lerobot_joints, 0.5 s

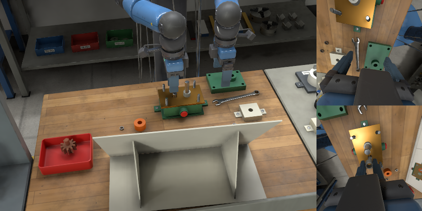R joints -26 19 86 0 -106 -70, 503 -11 99, -1 0 -100, 99 11 -1, 23. L joints -9 1 108 0 -108 -74, 433 157 82, 0 0 -100, -99 -11 0, 94. Torso joints 818. Base. Camera 1353 -45 839, -72 -1 -70, 2 100 -4
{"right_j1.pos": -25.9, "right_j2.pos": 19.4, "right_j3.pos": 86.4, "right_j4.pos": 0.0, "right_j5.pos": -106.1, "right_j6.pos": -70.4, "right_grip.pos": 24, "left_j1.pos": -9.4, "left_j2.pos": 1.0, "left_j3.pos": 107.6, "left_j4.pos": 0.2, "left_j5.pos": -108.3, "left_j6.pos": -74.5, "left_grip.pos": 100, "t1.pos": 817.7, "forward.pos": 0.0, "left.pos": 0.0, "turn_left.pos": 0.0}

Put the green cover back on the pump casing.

{"right_j1.pos": -26.3, "right_j2.pos": 20.0, "right_j3.pos": 84.4, "right_j4.pos": 0.0, "right_j5.pos": -104.5, "right_j6.pos": -69.9, "right_grip.pos": 0, "left_j1.pos": -5.8, "left_j2.pos": -6.0, "left_j3.pos": 110.0, "left_j4.pos": 0.0, "left_j5.pos": -103.8, "left_j6.pos": -78.0, "left_grip.pos": 100, "t1.pos": 817.8, "forward.pos": -0.1, "left.pos": 0.2, "turn_left.pos": 0.0}
